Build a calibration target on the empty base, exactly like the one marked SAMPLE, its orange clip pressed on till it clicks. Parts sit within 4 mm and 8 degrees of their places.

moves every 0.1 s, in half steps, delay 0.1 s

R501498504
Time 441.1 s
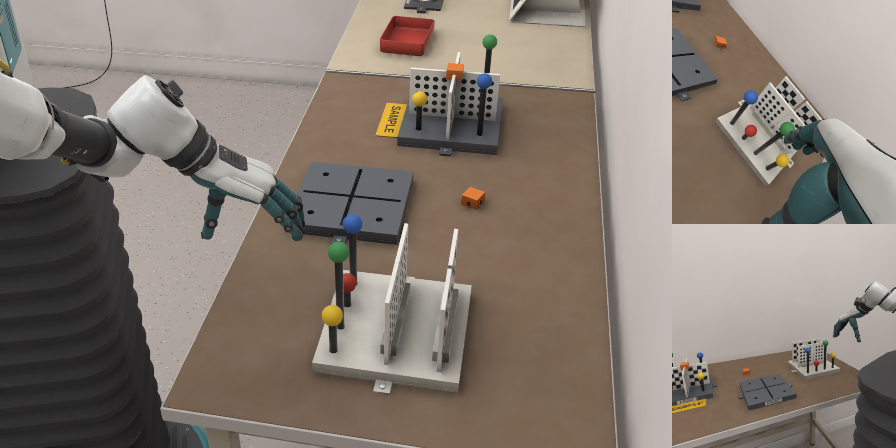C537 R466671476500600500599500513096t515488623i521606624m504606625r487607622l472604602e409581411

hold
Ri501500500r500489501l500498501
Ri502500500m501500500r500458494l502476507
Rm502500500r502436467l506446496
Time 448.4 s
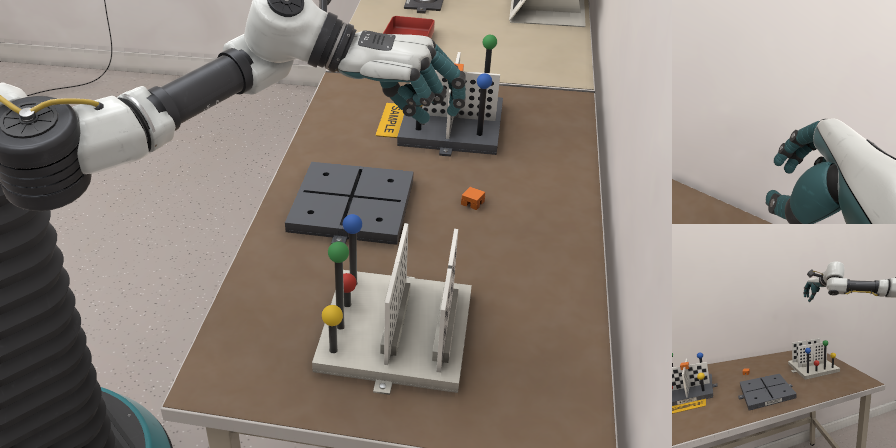C537 R530631473550587496582452470027t515526624i524568625m506567625r490540566l478539560e416622444

R529568401506526517500
R521582429505518522500
R515588460503510524500
R512592486502502526500
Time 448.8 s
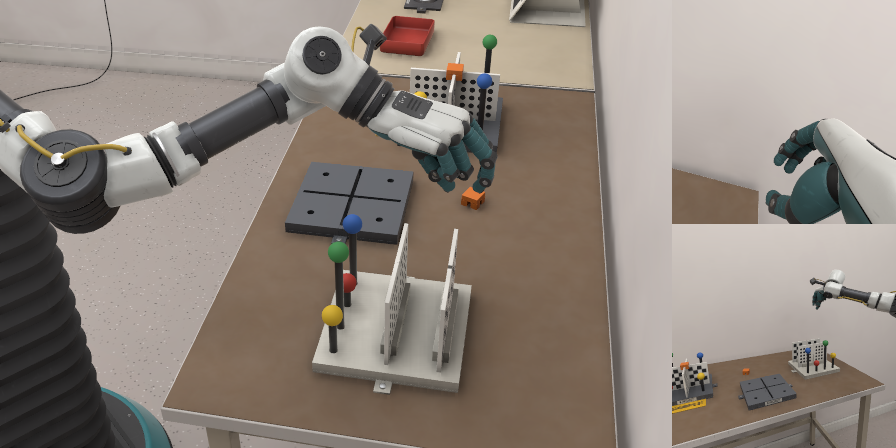C537 R535649456534594495584467456027t515526624i524568625m506567625r490540566l478539560e421636455

R510590513500496526500
R507584533500490526500
R504578548502488526500
R502568556501484524500
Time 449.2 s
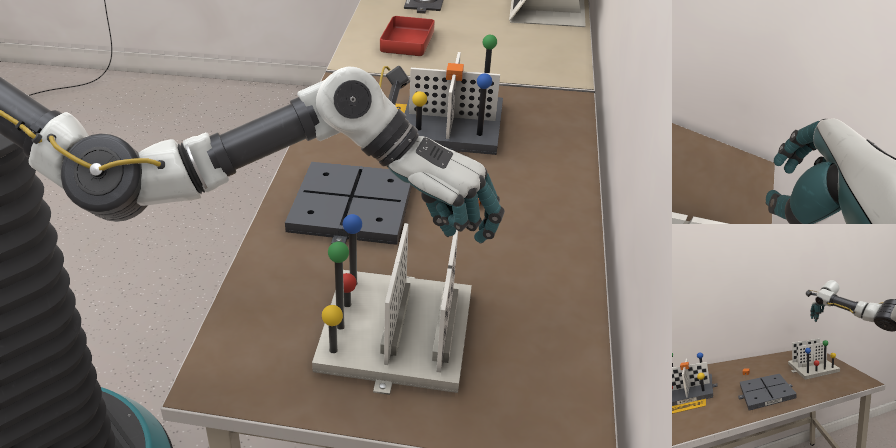C537 R536664462519598497590482461027t515526624i524568625m506567625r490540566l478539560e426643470

R500558563501484522500
R498546563500482518500
R496536561500484516500
R495526553502486512500
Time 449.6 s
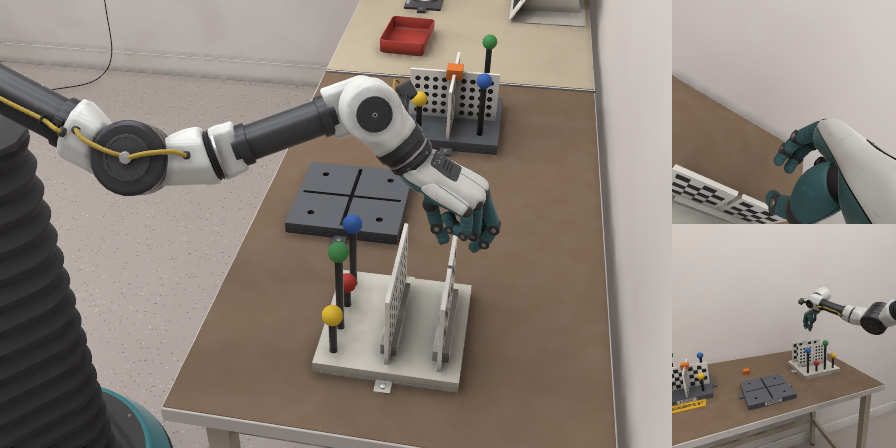C537 R536675474505600499596495472027t515526624i524568625m506567625r490540566l478539560e431643482

R496518545501488510500
R494510531501490506500
R495504521
hold
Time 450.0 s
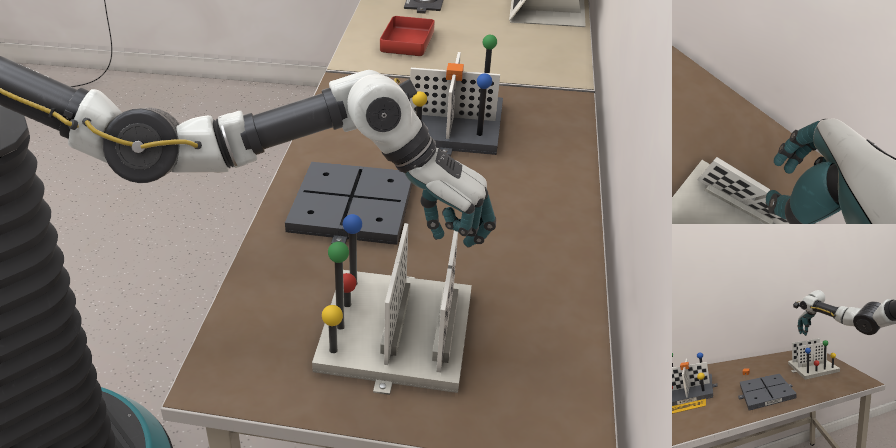C537 R536678481500600500598500479027t515526624i524568625m506567625r490540566l478539560e432643487

R496496503500500500500
hold
hold
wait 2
R494494499
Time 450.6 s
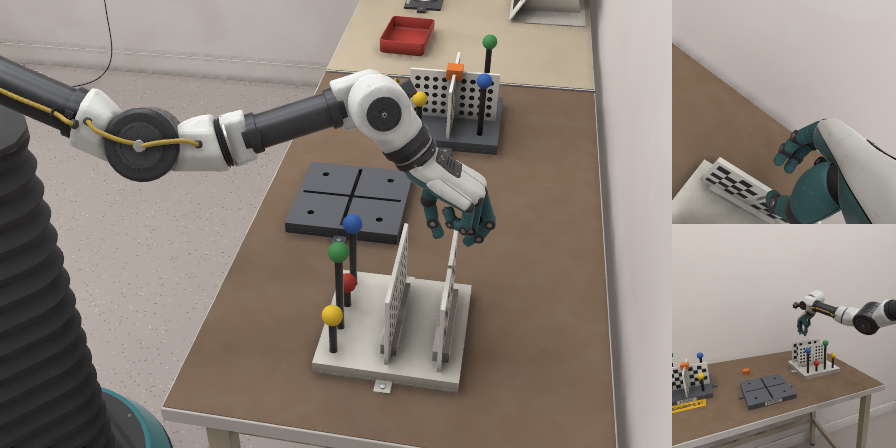C537 R536679481500600500598500479027t515526624i524568625m506567625r490540566l478539560e432643488

R492494499
hold
hold
hold
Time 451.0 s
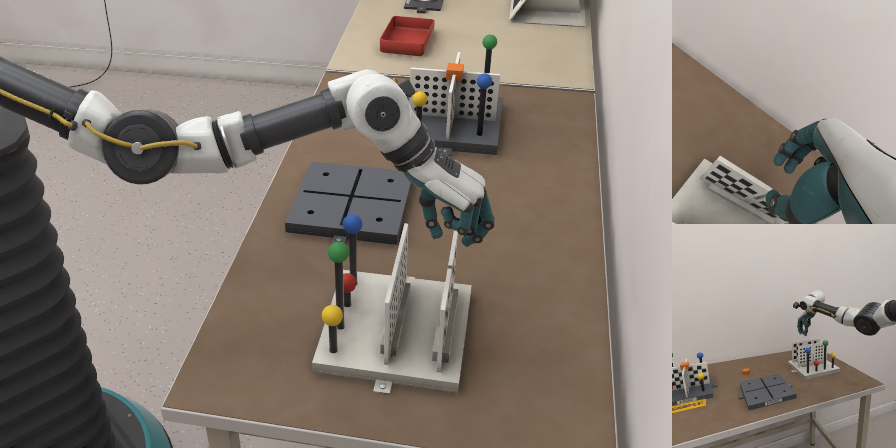C537 R536678481500600500598500479027t515526624i524568625m506567625r490540566l478539560e432643487

R496510499
R496524499
R496532501
R496524501
R494516501
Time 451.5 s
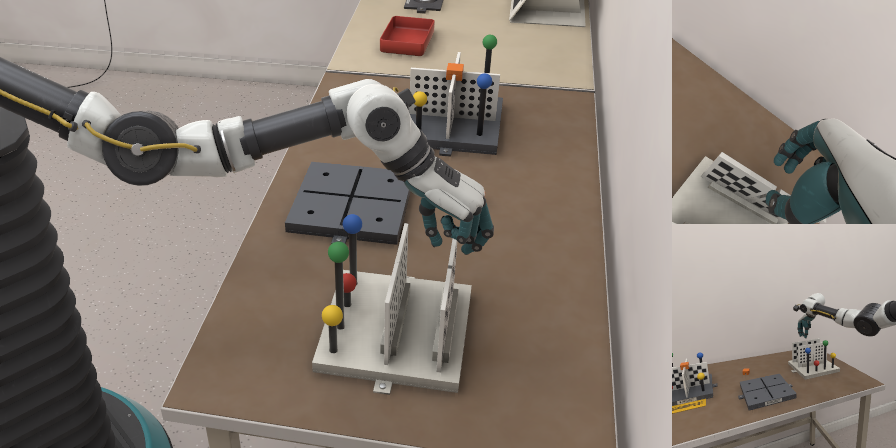C537 R536684481500600500598500479027t515526624i524568625m506567625r490540566l478539560e431644488

R494508499
hold
R496498501
hold
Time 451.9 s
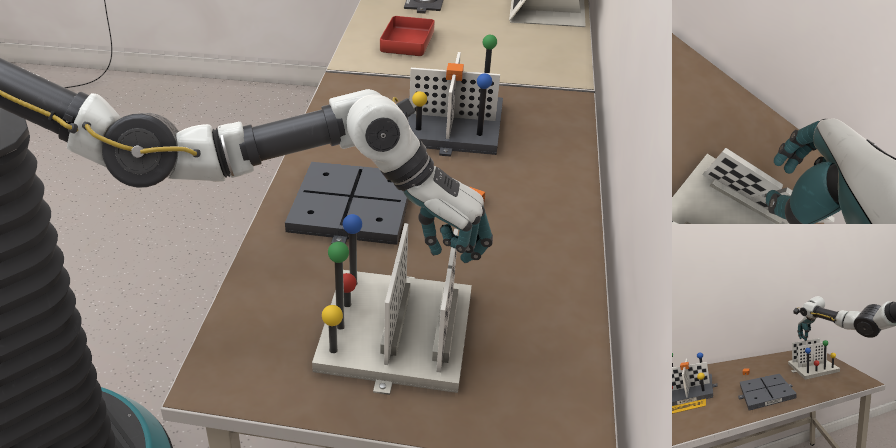C537 R536686480500600500598500479027t515526624i524568625m506567625r490540566l478539560e431645488

hold
hold
R494510501t500504500i500497500m500496500
R494526499
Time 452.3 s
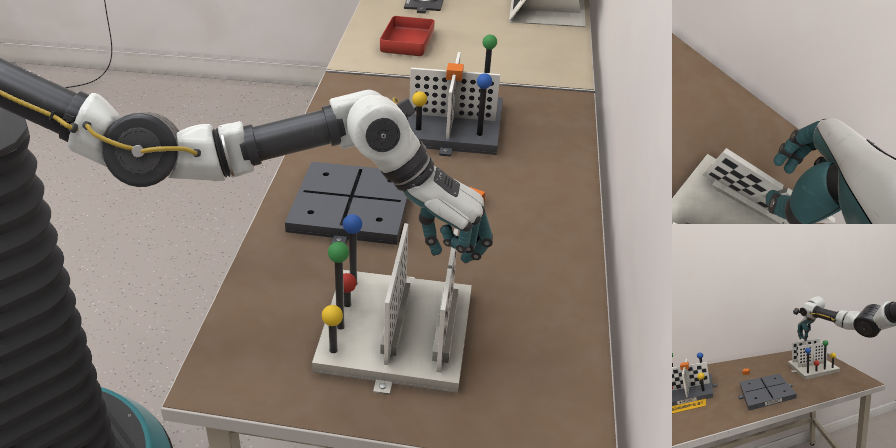C537 R536687481500600500598500479024t515527624i524567625m506566625r490540566l478539560e431645488

R494538501t500504500i500496500m500496500
R496532501t500504500i500496500m500496500
R496520503m500496500
R494510501t500503500i500496500m500496500
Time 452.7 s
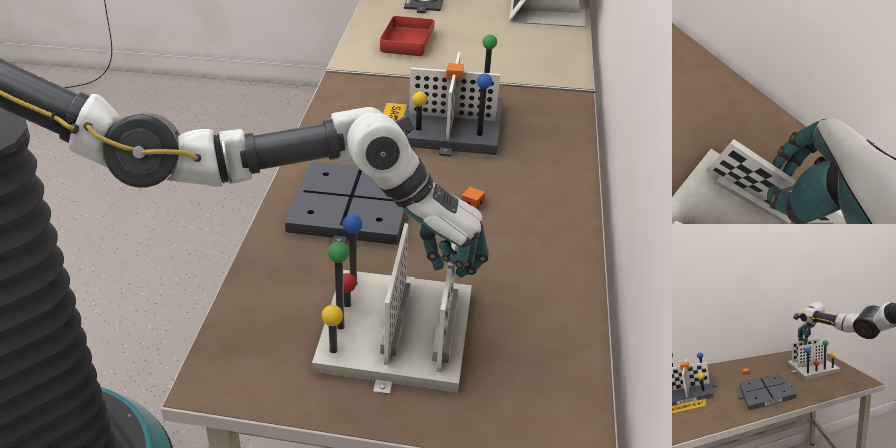C537 R536694481500600500598500479016t515531624i524563625m506561625r490540566l478539560e431646490

Rt500503500i500496500m500496500
Rt500503500m500496500
R496494501t500503500i500496500m500496500
Rt500503500i500496500m500495500
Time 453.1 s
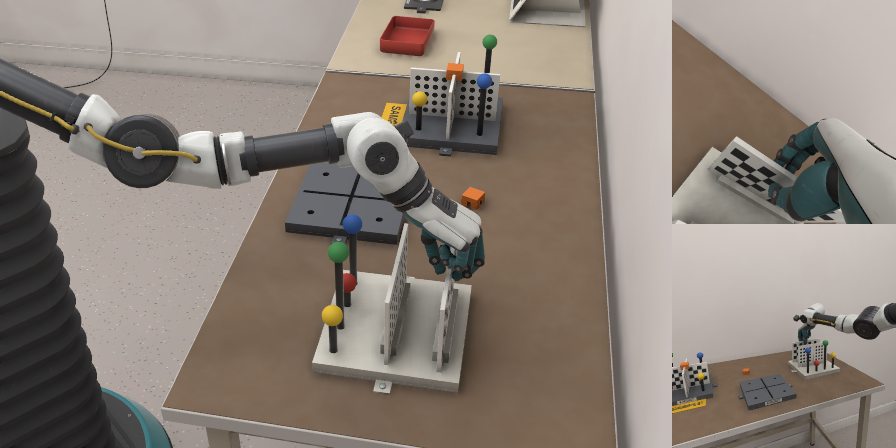C537 R536694481500600500598500479008t515535624i524559625m506557625r490540566l478539560e431646490

Rt500504500i500496500m500495500
Ri500496500m500495500
Rt500499500i500496500m500501500
Ri500496500
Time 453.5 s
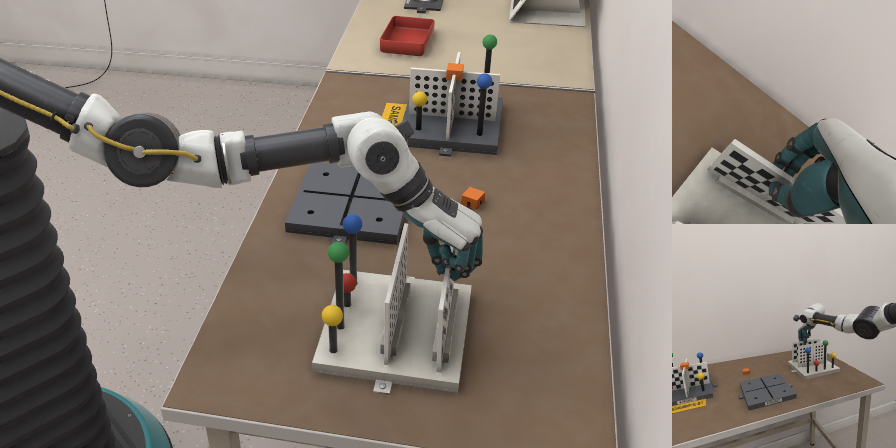C537 R536694481500600500598500479004t515535625i524554626m506554626r490540566l478539560e431646490

Rt501513496i499496498m500494497r500500498l501500499
Rt503527490i497491496m499487494r500500497l501500497
Rt504535483i496487493m499483491
Rt504532484i497485493r500500497l501500497
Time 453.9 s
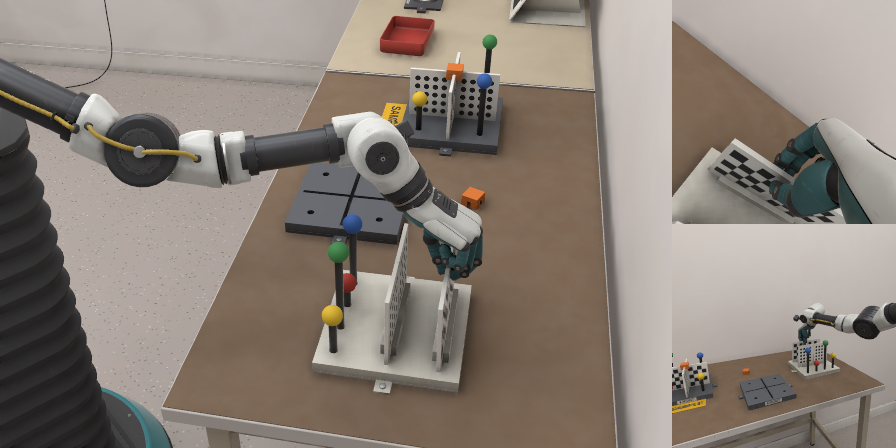C537 R536694481500600500598500479000t515538624i522553625m505553625r490540564l479539557e431646490

Rm499483490r500500497l501500497
Rr500496498
hold
Ri493485492
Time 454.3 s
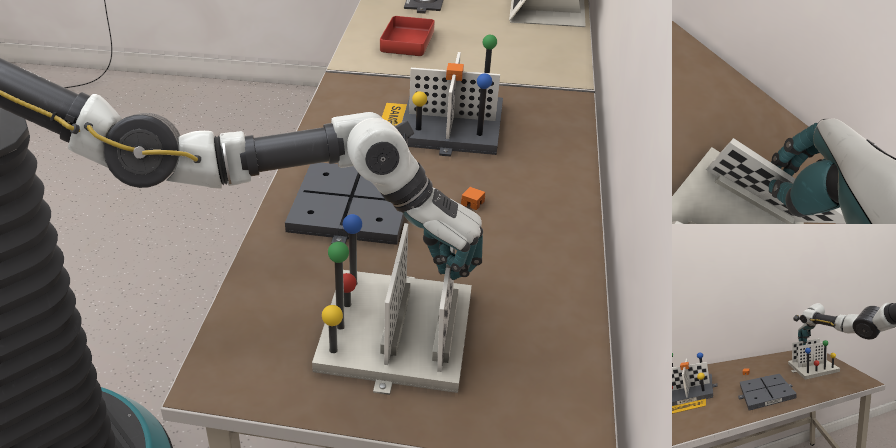C537 R536694480500600500598500479000t517538624i527552625m508553625r490537562l479539555e431646490

hold
Rr500499500
hold
R494494501502498500500
hold
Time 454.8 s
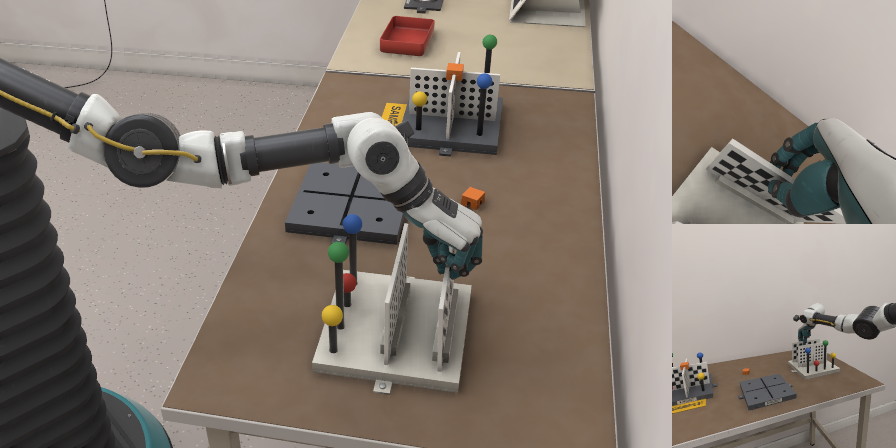C537 R536694481500600500598500479000t517537624i528552624m508552625r490535562l479539555e431646490

hold
hold
R496474501
R496450503
R495416509
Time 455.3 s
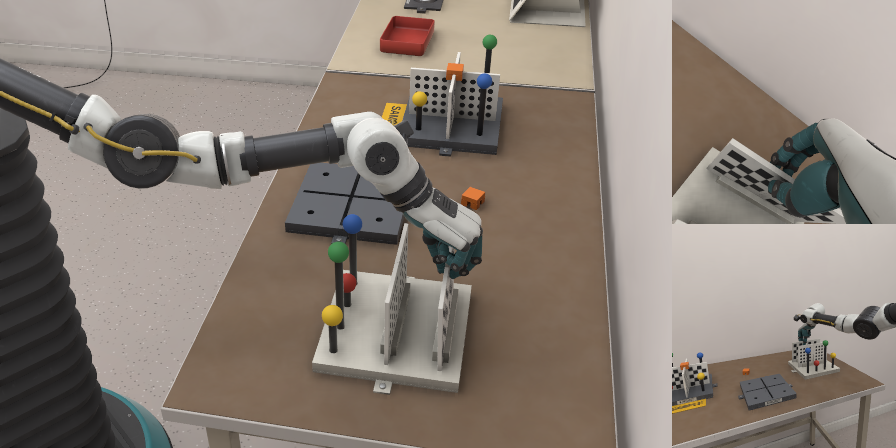C537 R536692481500600500598500479000t517537624i528552624m508552625r490535562l479539555e431646489

R491396519
R487388538498500500500
R484394561498500502500
R479412586
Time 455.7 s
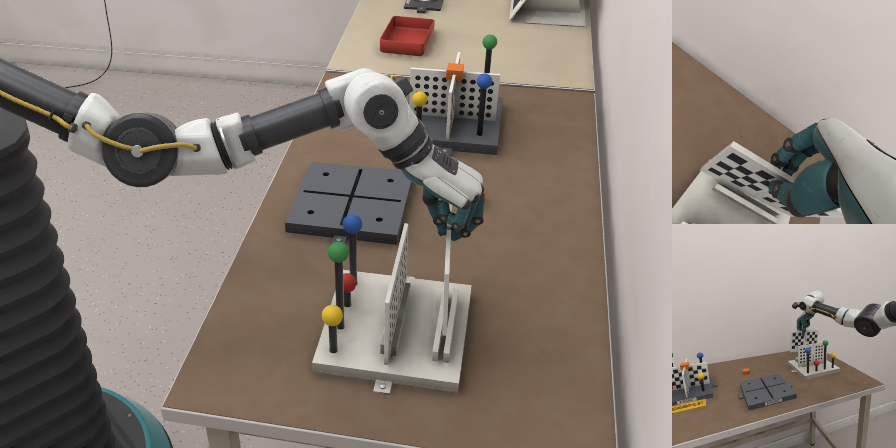C537 R535673486500600500598500479000t516537624i528551624m508553625r490535562l479539555e432643490

R475424598498500502500
R470442607498500502500
R465454612498500502500
R461470614499500504500
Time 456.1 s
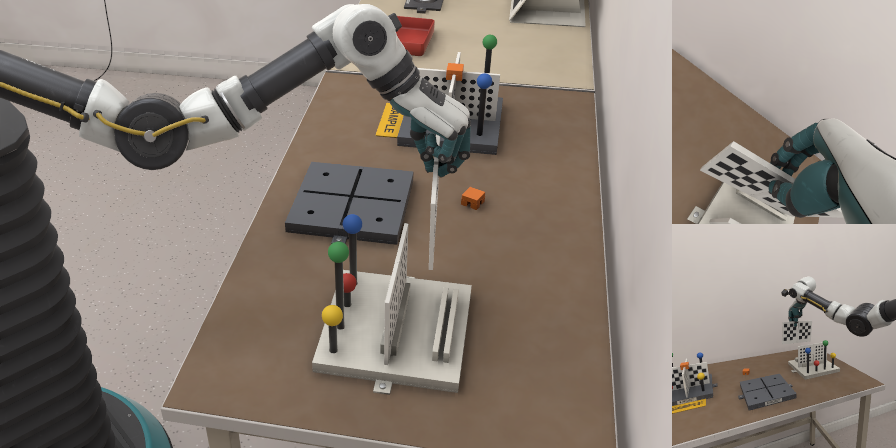C537 R530660505499600499598501479000t516537624i528551624m508553625r490535562l479539555e433644502

R457482617
R455496617498500502500
R453508617498500502500
R453520611
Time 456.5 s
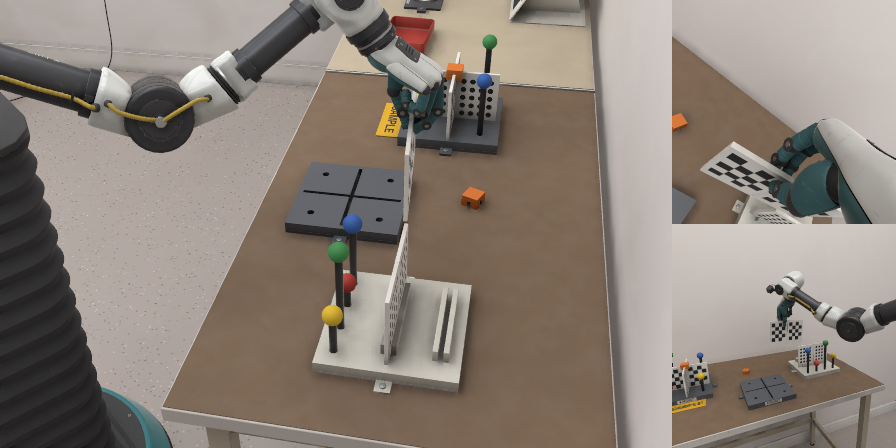C537 R521659530497600498598502479000t516537624i528551624m508553625r490535562l479539555e430647517

R450530608498500502500
R447542604
R449550602
R450562596
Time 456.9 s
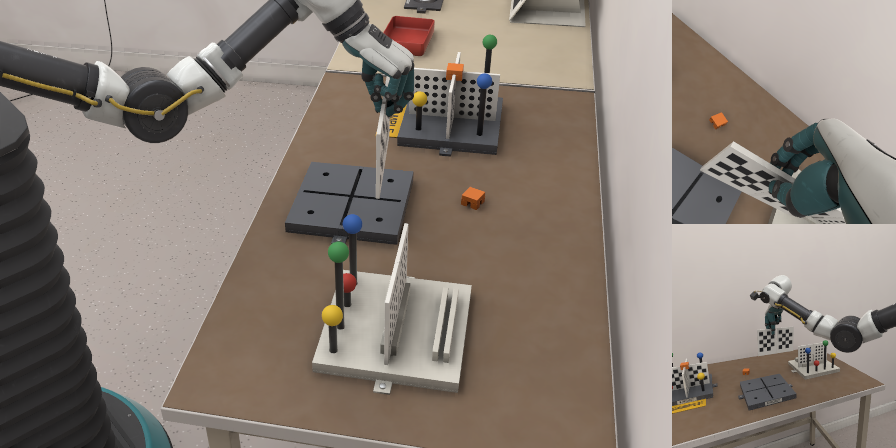C537 R512667551496600497598503478000t516537624i528551624m508553625r490535562l479539555e422652531

R451568585
R457576570
R465576553
R476564533
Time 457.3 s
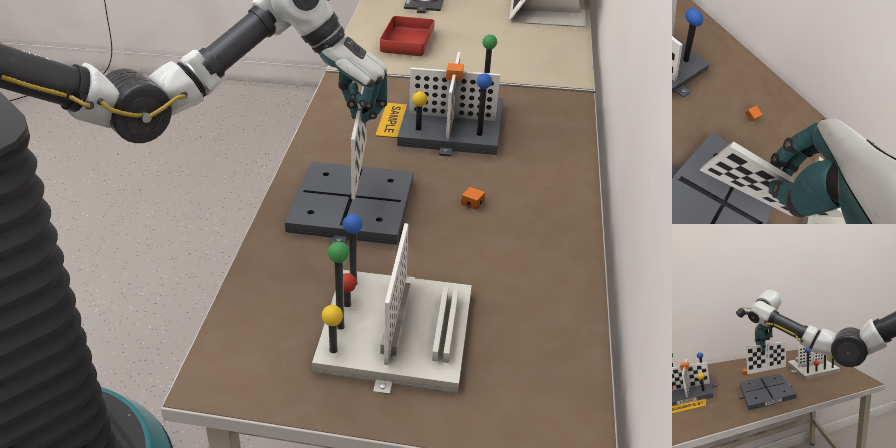C537 R504682565496600497598503478000t516537624i528551624m508553625r490535562l479539555e413658538

R486544516
R495520505
hold
hold
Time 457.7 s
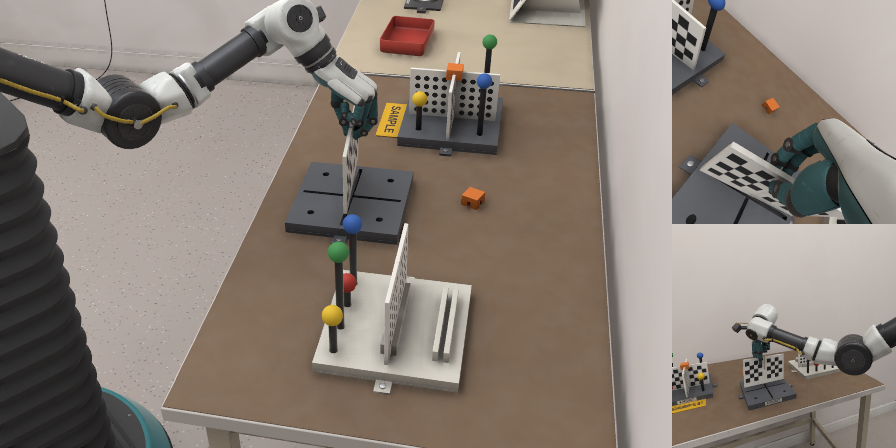C537 R503688567496600497598503479000t516537624i528551624m508553625r490535562l479539555e411660539

hold
R498498500496504501500
R498504500494506501500
R498508502492508501500
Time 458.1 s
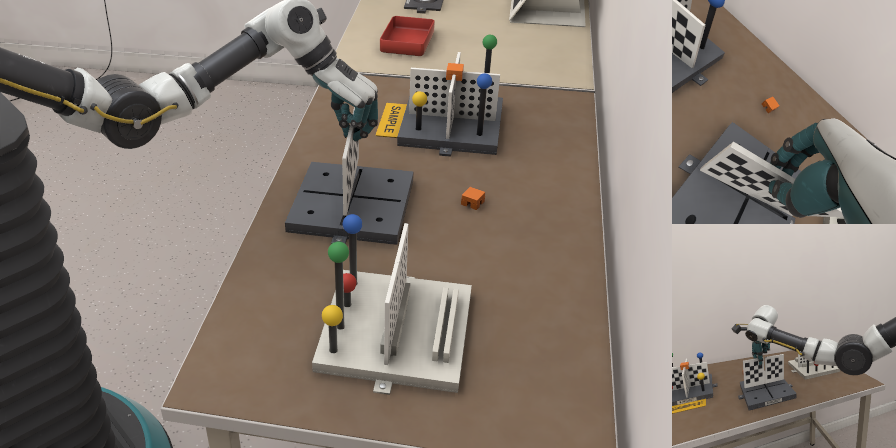C537 R503689567495600495597503476000t516537624i528551624m508553625r490535562l479539555e411659539

R498512502490510499500
R498510502490510499500
R496506501492506499500
R498498500
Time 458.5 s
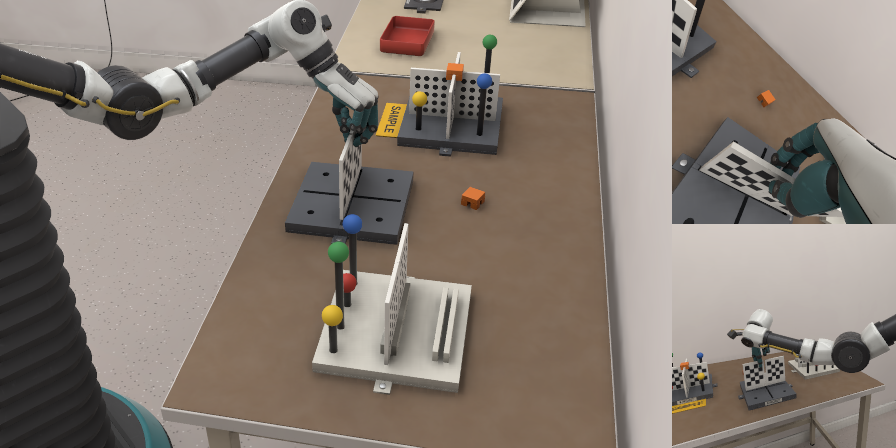C537 R503692567495599489596502471000t516537624i528551624m508553625r490535562l479539555e412657542

R498496500498502500500
R498496500
R496496501500500500500
hold
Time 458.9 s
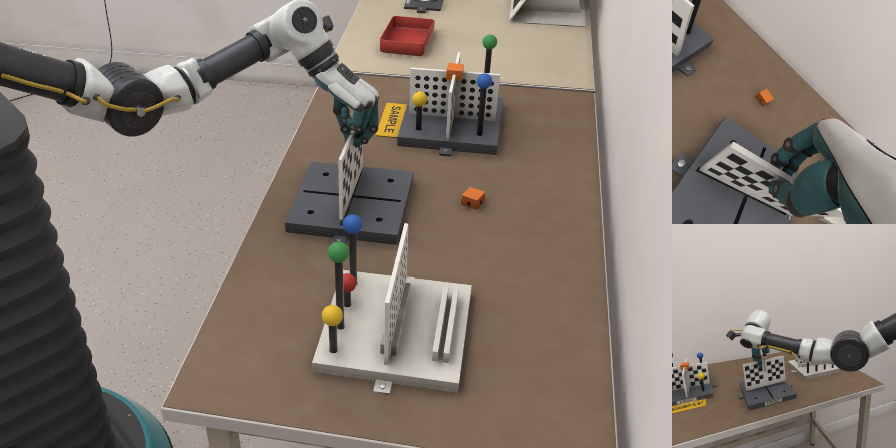C537 R503692567495599489595502470000t516537624i528551624m508553625r490535562l479539555e412656542

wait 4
R498496498
R500496498
hold
hold
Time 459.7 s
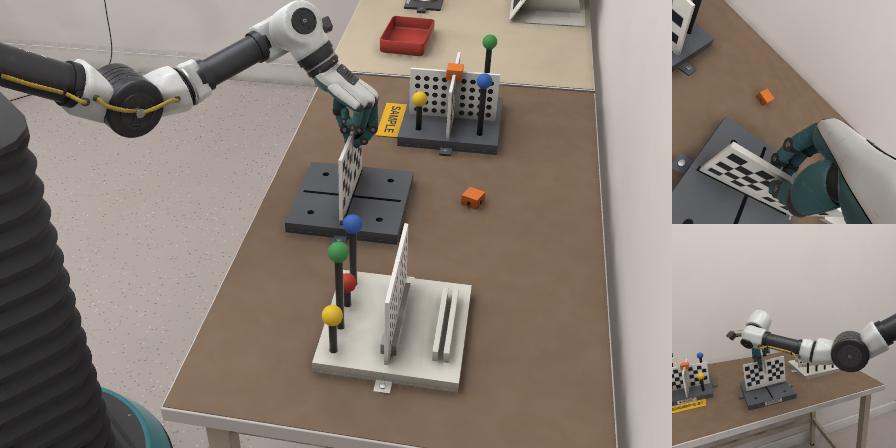C537 R503692567495599489595502470000t516537624i528551624m508553625r490535562l479539555e412656542

hold
R496496501
R494498503
hold
R494500503
R496500501
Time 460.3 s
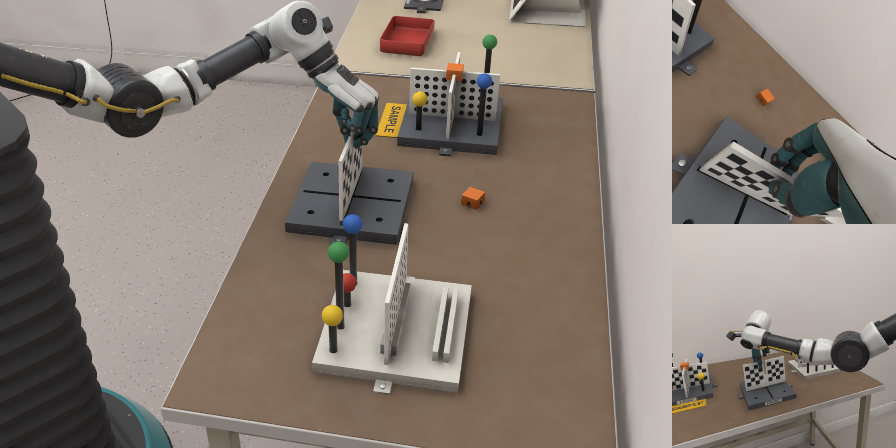C537 R503692567495599489595502470000t516537624i528551624m508553625r490535562l479539555e412656542

R496502501
R498502500
R498502500
R498502502
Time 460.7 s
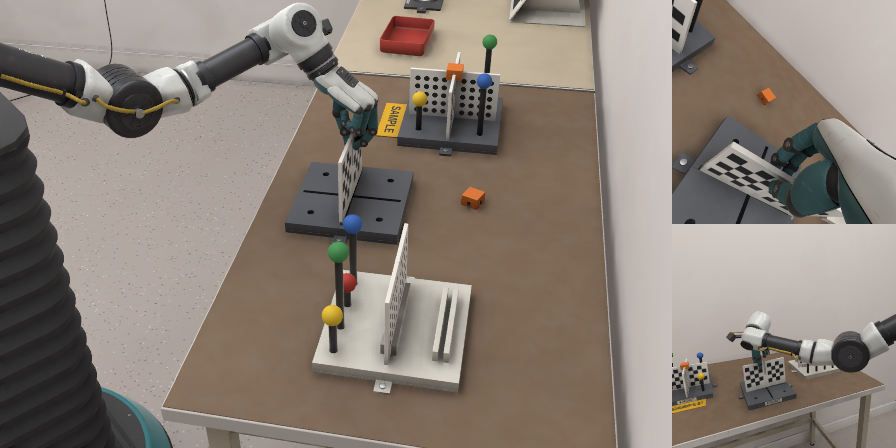C537 R503694568495599489595502470000t516537624i528551624m508553625r490535562l479539555e412657542

R497502505
R496504503
R496506499502500498500
R495506495504500497500
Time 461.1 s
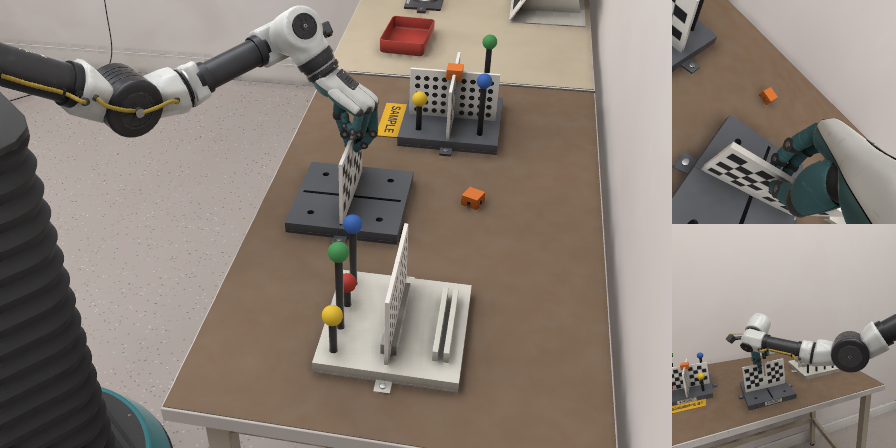C537 R503695568495599489595502470000t516537624i528551624m508553625r490535562l479539555e411657542

R495506495506500499500
R497506494506500499500
R497508494504500499500
R495504497
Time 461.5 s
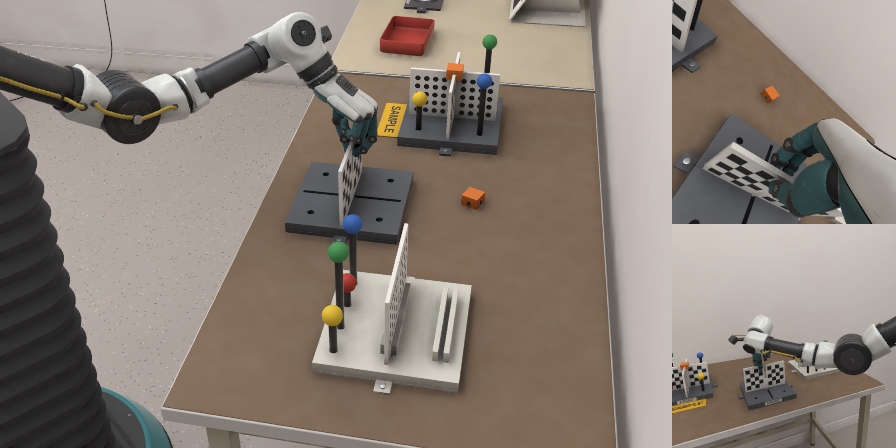C537 R503697567496600492595502470000t516537624i528551624m508553625r490535562l479539555e411659540

R496500501
hold
hold
Rt502526488i494489494m497487492
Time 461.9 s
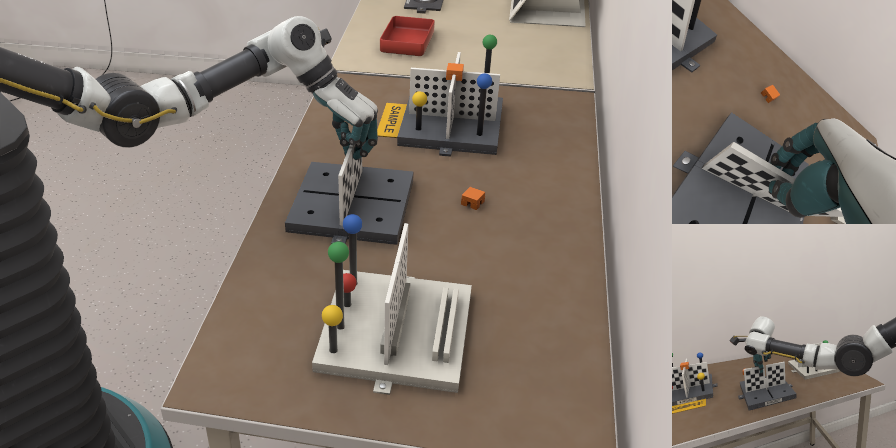C537 R503698567496600493595502470000t516537624i528551624m508553625r490535562l479539555e411659540

Rt501510496i498496498m499495497
R496498501t500499500i500501500m500501500
R496496501t500498500i501503500m500503500
R496492501t500496500i501505500m500505500
R496486501t500488500i500513501m501514500r500501501l500500502
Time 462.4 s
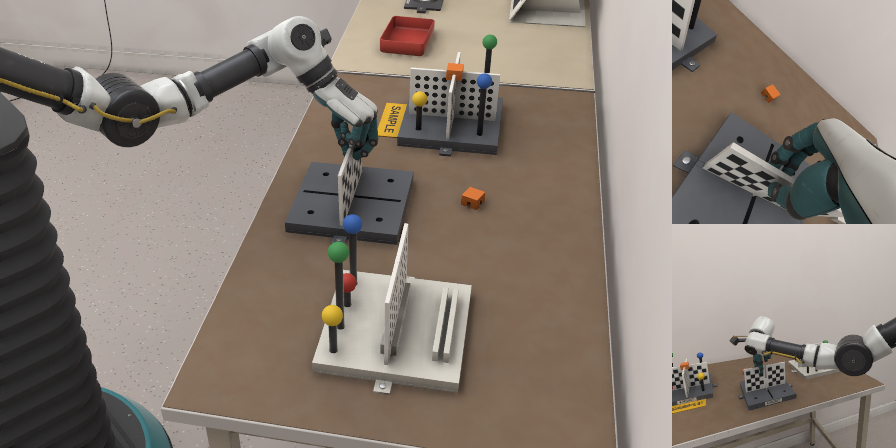C537 R503698567496600493595502470006t516534624i529554624m508556625r490535562l479539555e410659540

R498470500t499489500i497515501m499514500r500502500
R497454496t499494500i497511501m498510500r500503503
R503442477i497505501m498503500l500500502
R508438453502498498500i498501501r500502502
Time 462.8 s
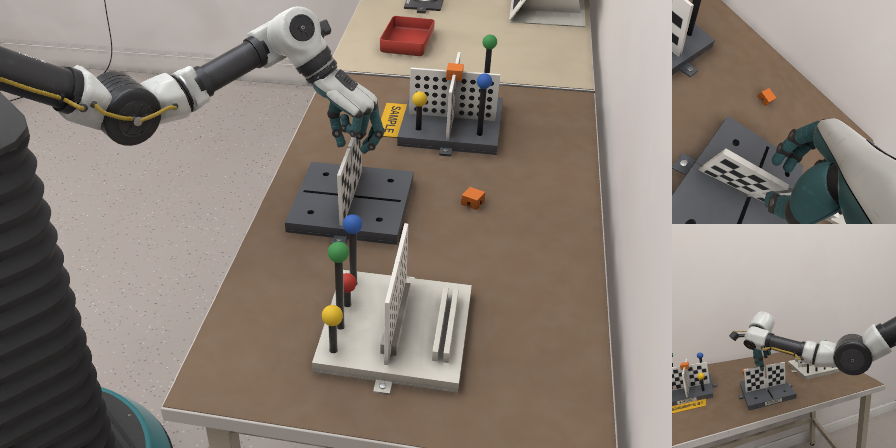C537 R503689564496600493596502470028t515525624i525568625m507568625r490538564l479539557e411659540

R516442423t500501500l500500502
R519450403502496500500i499500500r500501501
R519460390502496500500i499500500l500500502
R521466384504496497500r500501501l500500501
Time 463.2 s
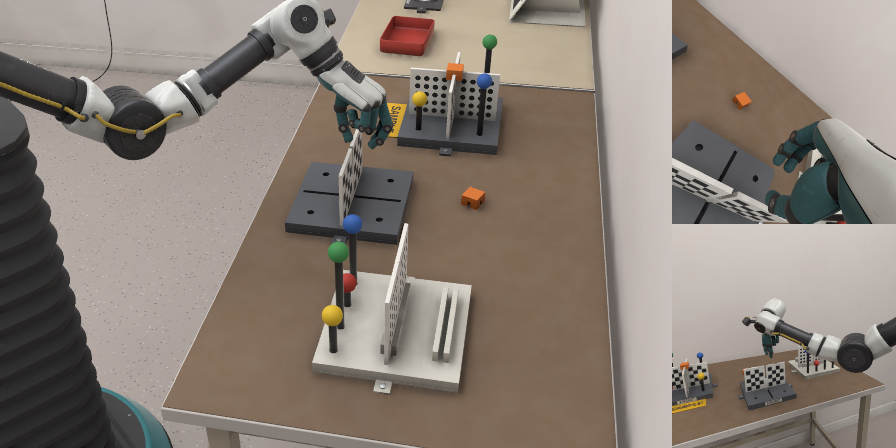C537 R507681548497600494596501473027t515525624i524568625m507568625r491539565l479539559e416661527

R519476386
R519482384504496497500
R517488385
R518492382504496499500
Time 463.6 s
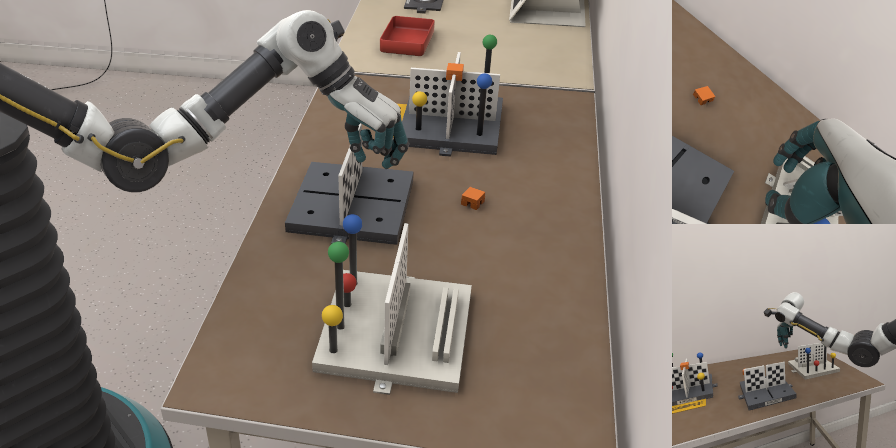C537 R512678523498600497597501475027t515525624i524568626m507568625r491540566l479539560e420663507

R519496384
R518500382504496497500
R515506385
R515512385504496497500
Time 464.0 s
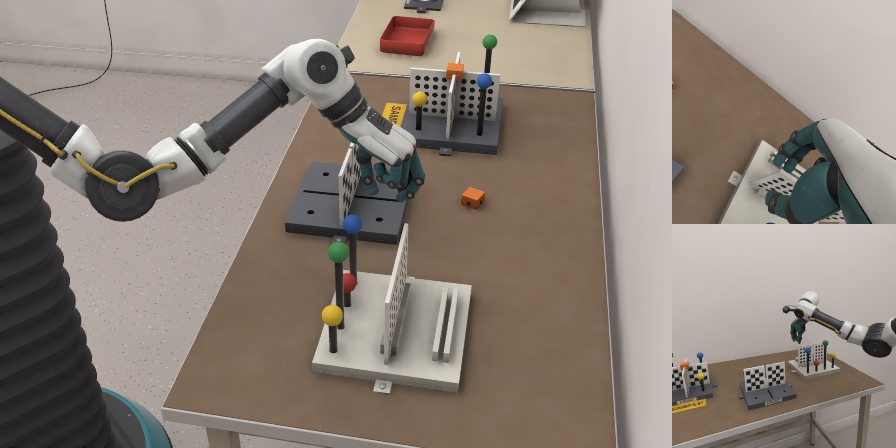C537 R516680500499600499597500477027t515525624i524568626m507568625r491540566l479539560e420659484

R511518404
R508520424502498498500
R503520459
R500518484
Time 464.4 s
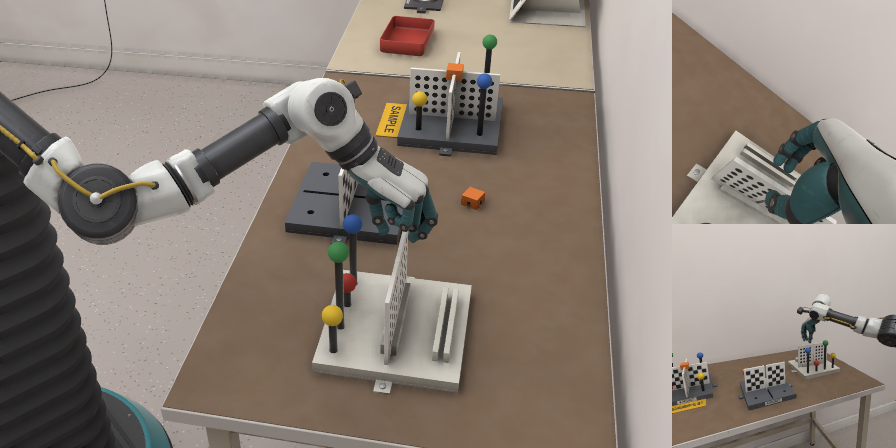C537 R518684487500600500598500479027t515525624i524568626m507568625r491540566l479539560e418655469

R498514498
R498508500
hold
hold
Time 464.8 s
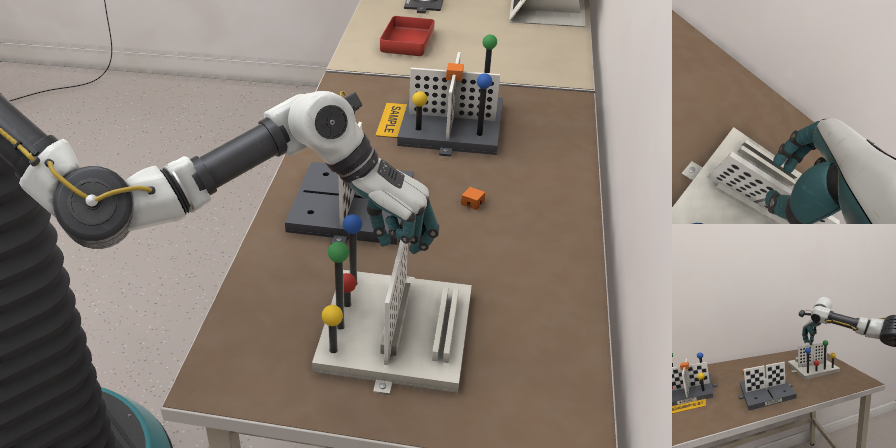C537 R518686487500600500598500479027t515525624i524568626m507568625r491540566l479539560e417655469

hold
R496512503t500505500i500494500m500495500
R496526503
R496536503i500494500m500495500
R498530500500500500500t500504500i500494500m500495500
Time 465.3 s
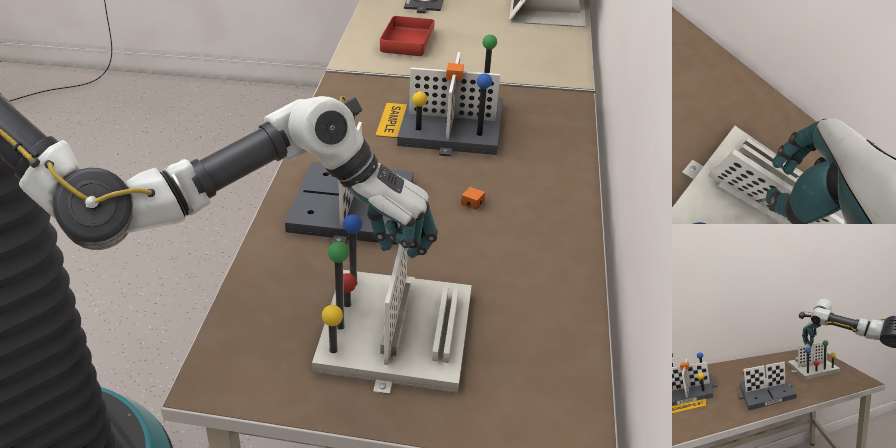C537 R518690487500600500598500479019t515529624i524563626m507564625r491540566l479539560e417657470

R498522500t500503500i500494500m500495500
R498512500t500504500i500494500m500495500
Rt499504500i500494500m500495500
Rt499504500i500494500m500495500
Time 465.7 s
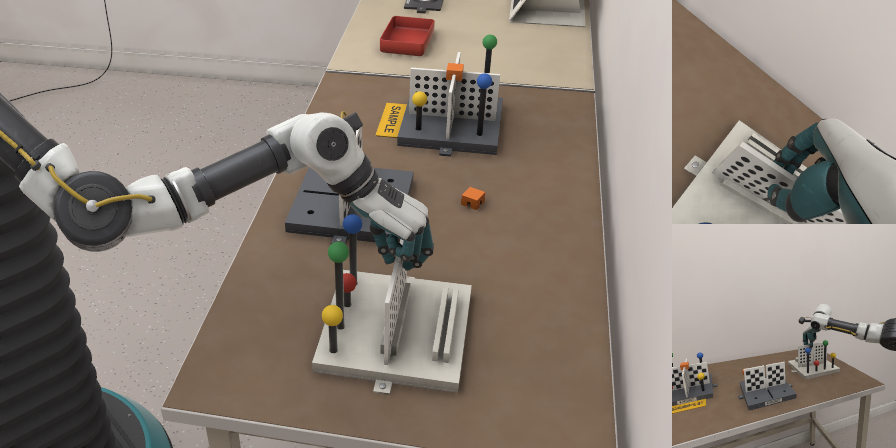C537 R518695487500600500598500479007t515534624i524556626m507558625r491540566l479539560e416658471

Rt500504500i500495499m500495500
Rt500499500i500498499m500495500
Rt501507498i499495498m499497499
Rt502520492i497489496m499493495r499501498l500500498
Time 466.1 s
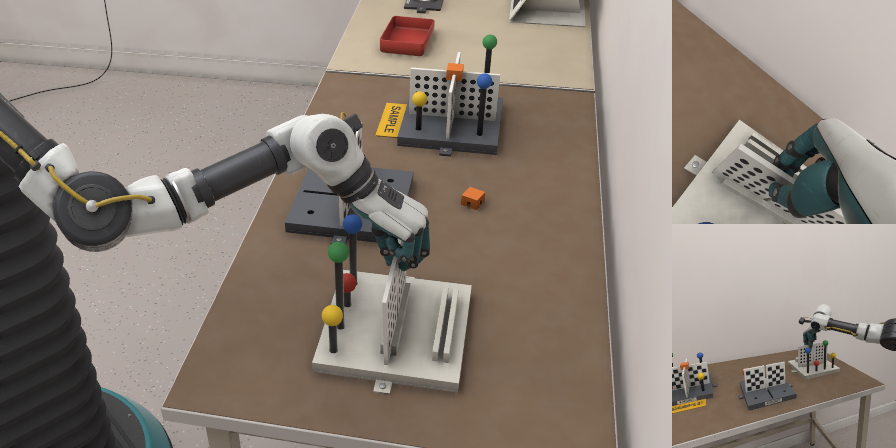C537 R518694487500600500598500479003t515534625i524553626m506553626r491540566l479539560e416658471

Rt504532485i496484493m499489492r500500497l501500497
Rt504533484i495483492m499487492
Rr500500497l501501497
R496496503r500500497
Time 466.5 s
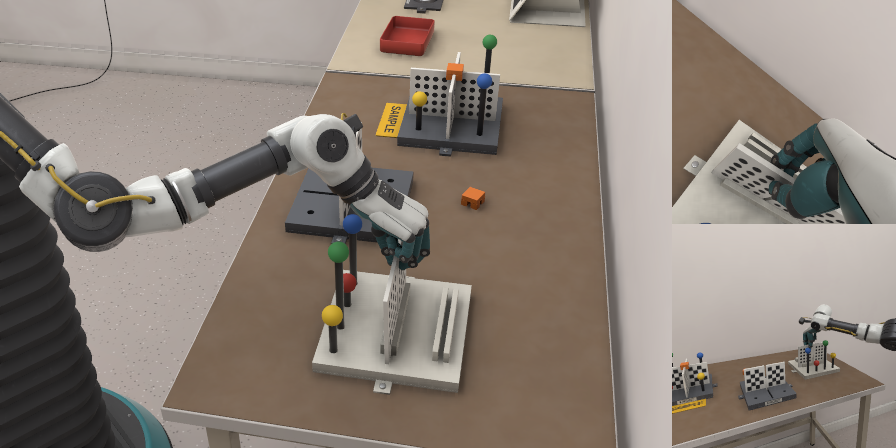C537 R518695486500600500598500478000t516537624i527551625m508552624r491540563l479539557e416658471

Ri493483492l500500498
Rr500500497l500500498
hold
Rr500496501l500501498
hold
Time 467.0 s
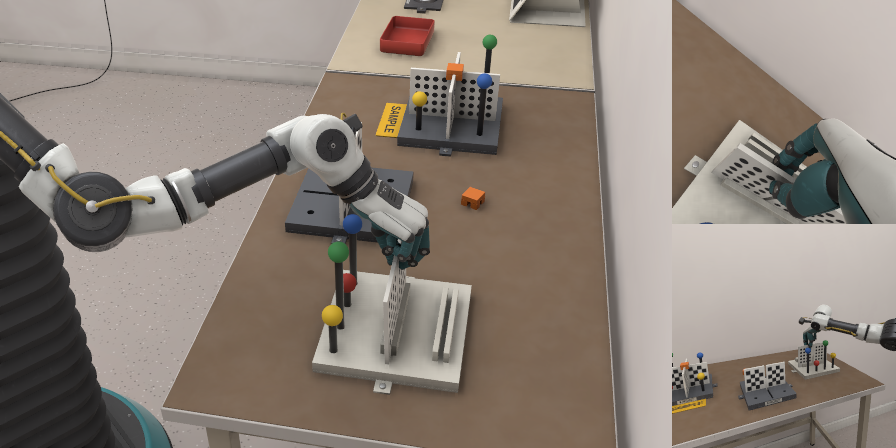C537 R518695487500600500598500479000t516537624i526552626m508552624r491539559l479540553e416658471

hold
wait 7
R496478501
R496458503
R497442505500496500500
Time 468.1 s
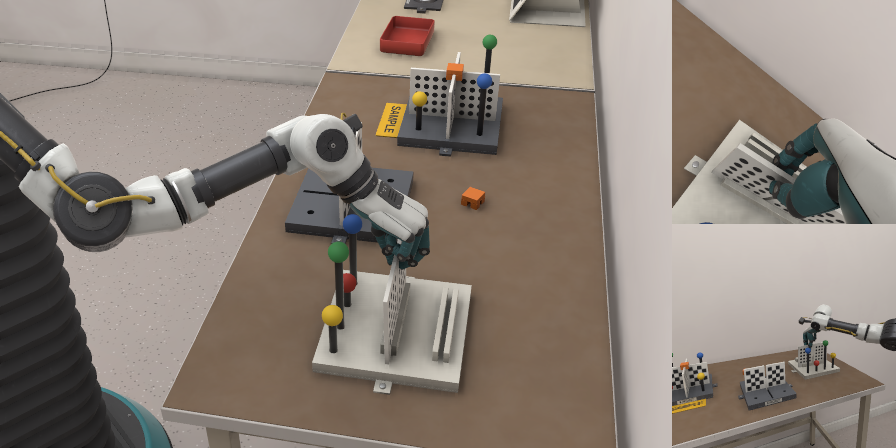C537 R518692487500600500598500478000t516537624i526552626m508552624r491536561l479540553e416657470

R497438508500490500500
R496438517500480502500
R494440527500472502500
R491442538500466500500
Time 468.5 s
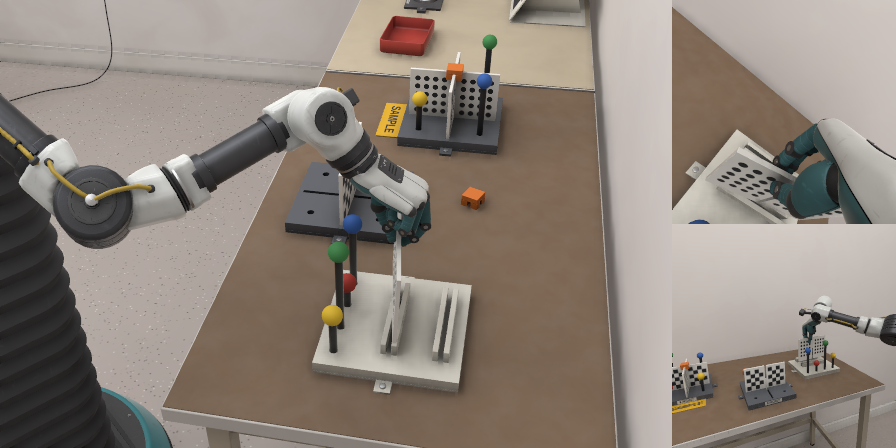C537 R518682489499600500599501487000t515537624i525551625m508553625r491536561l479540553e419653468

R488446544498462500500
R487452550498460500500
R485456554500460502500
R483462557500460502500
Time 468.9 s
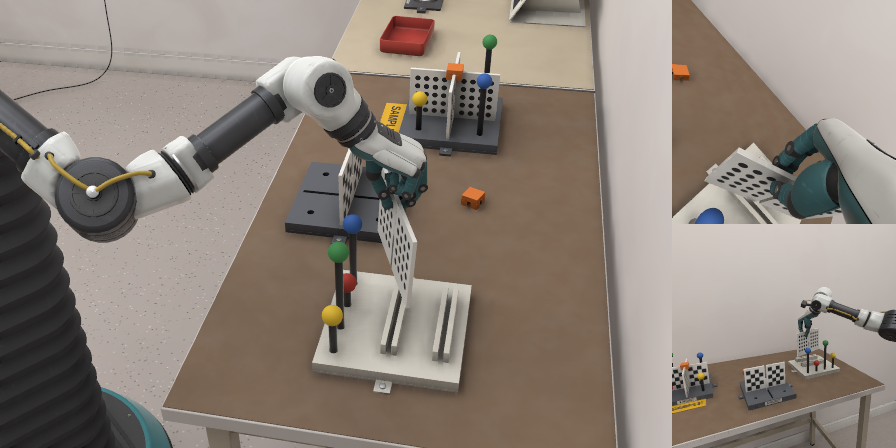C537 R516672499499600499599501516000t515537624i525551625m508553625r491536561l479540553e421650468

R484464559500460500500
R482468559500460500500
R482468561500460500500
R479472565500460502500
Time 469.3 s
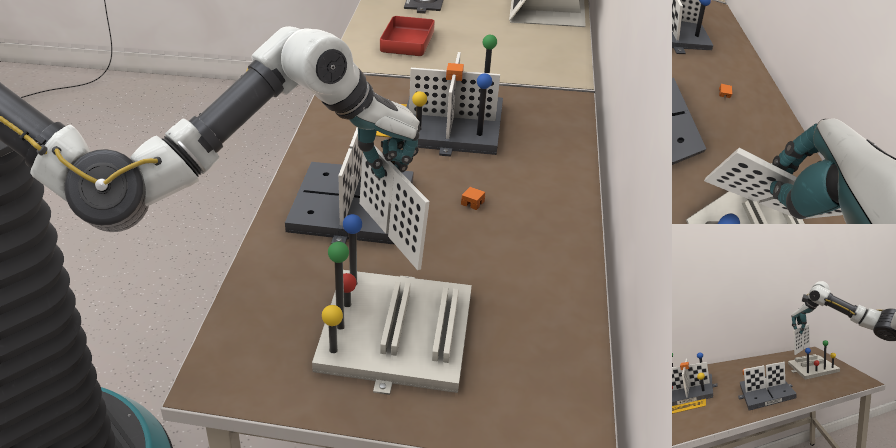C537 R513666510499600499591501542000t515537624i525551625m508553625r491536561l479540553e423650473

R479474569500460502500
R477476572500462502500
R475478572500462500500
R474482574500460500500
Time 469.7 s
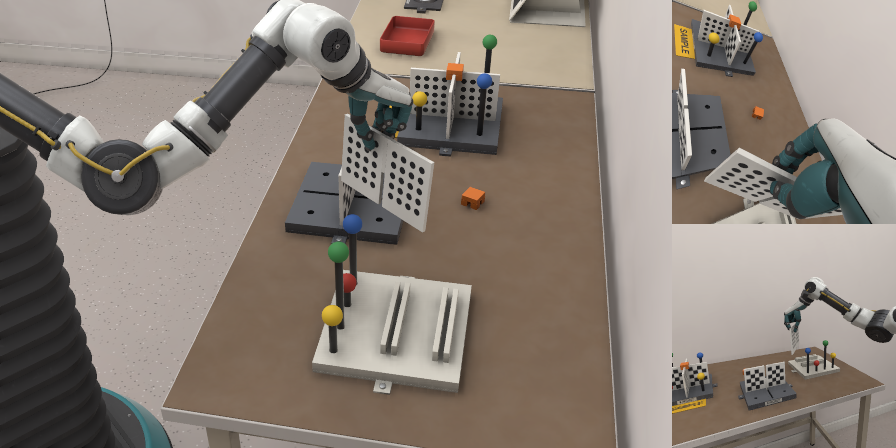C537 R509662522498600498579502562000t515537624i525551625m508553625r491536561l479540553e426651483

R474484576500460500500
R473486580500460500500
R471488581500462500500
R469490583500462502500
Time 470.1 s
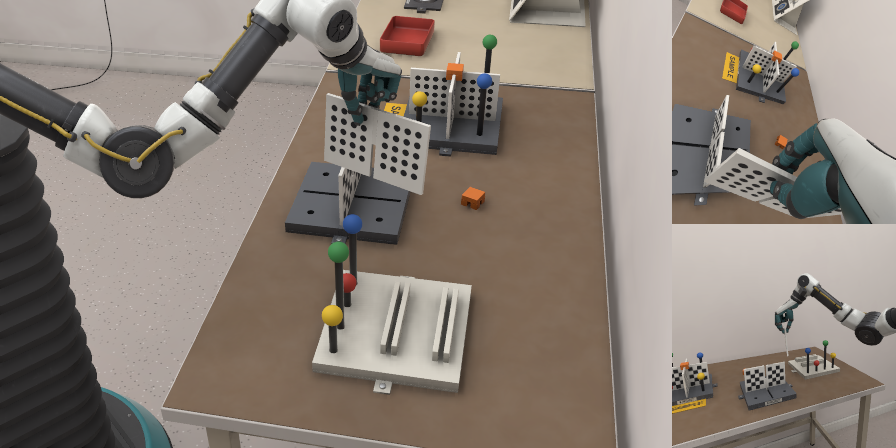C537 R505660537499600498559502581000t515537624i525551625m508553625r491536561l479540553e428651495

R467494587500462502500
R468500591500460500500
R466504589500462500500
R470510577500468500500
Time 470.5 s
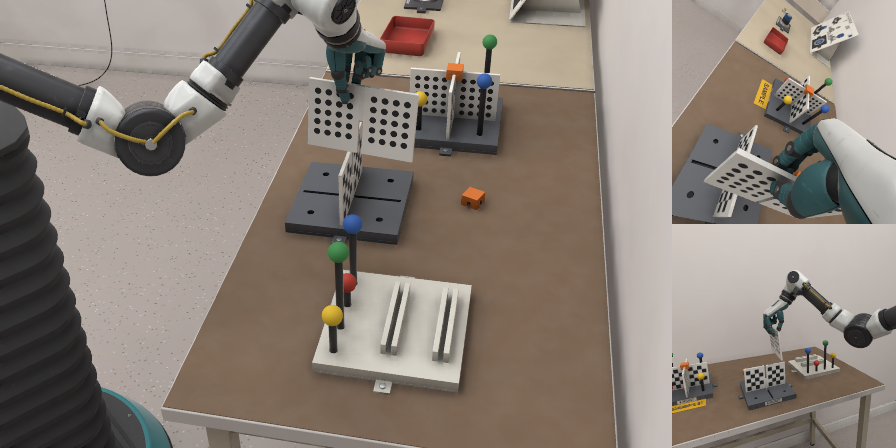C537 R498661556499600497533503594000t515537624i525551625m508553625r491536561l479540553e429651511

R474514562500476500500
R485518536500486500500
R492516515
R496514503
